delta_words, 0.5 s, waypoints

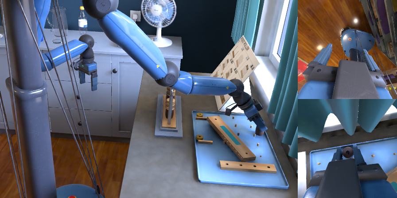R 524 779 1263, 64 76 -5, -6 -1 -100, 36. L -273 768 1575, 0 100 0, 68 0 -73, 94. Base. Camera 832, 2 47 88, 100 -4 0

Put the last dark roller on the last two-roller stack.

R left 45 up 70 away 9 tipaway 0 close 10 L right 0 B500500500
